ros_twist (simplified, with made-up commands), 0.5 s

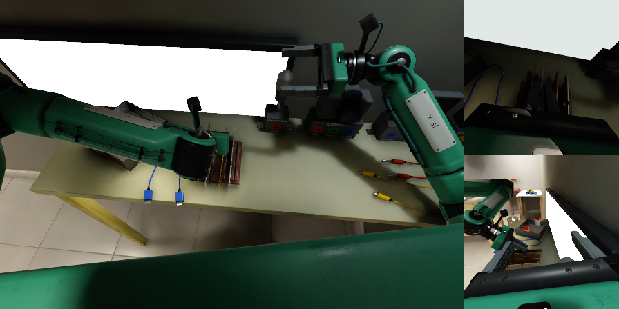R 546 -176 244, 24 96 -15, 96 -22 15, 110. L 511 12 80, 76 -13 -64, -18 -98 -1, 10. Camera 125 -8 543, 56 -6 -83, -10 -99 0

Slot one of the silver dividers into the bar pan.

right_twist: {linear: {x: 0.000, y: 0.000, z: 0.000}, angular: {x: 0.00, y: 0.00, z: 0.00}}
right_gripper: {position: 0.110}
left_twist: {linear: {x: 0.020, y: -0.004, z: -0.055}, angular: {x: 0.00, y: 0.00, z: 0.00}}
left_gripper: {position: 0.010}
